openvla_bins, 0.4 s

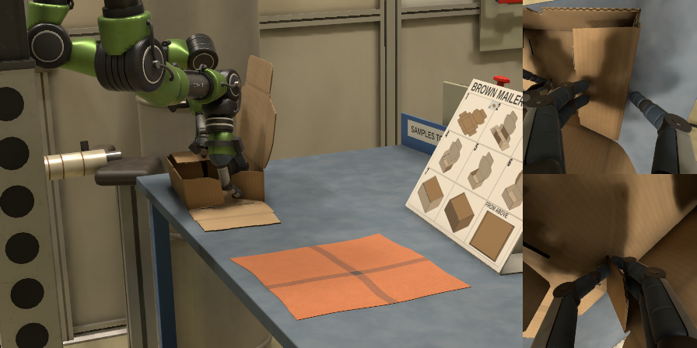R -51 36 1937, 28 83 48, 33 -55 77, 0, tips 0 -7 144, 12 8 146, -12 7 146. L -134 -54 2087, 10 99 0, -23 2 97, 58, tips 0 38 145, 12 -38 147, -12 -37 146. Base. Camera 536, -4 -97 -25

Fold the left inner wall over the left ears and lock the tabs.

128 128 128 128 128 128 0 128 128 128 128 128 128 128 128 128 128 136 129 141 126 130 105 128 130 130 128 125 129 128 125 129 128 128 128
